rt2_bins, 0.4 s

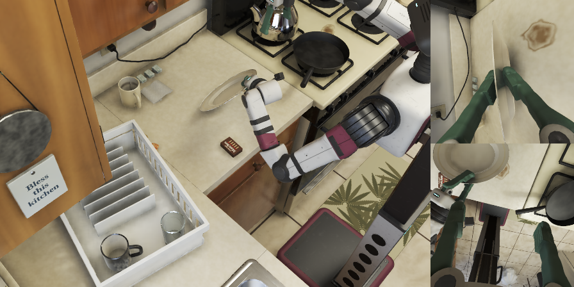R 527 32 368, 0 0 -100, 0 -100 0, 100. L 531 136 154, 70 -37 -61, -71 -24 -67, 4. Camera -163 1059 1295, 41 -46 -79, -71 -70 4

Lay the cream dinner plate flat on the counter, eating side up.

0 128 128 128 128 128 128 0 111 122 82 157 112 94 255
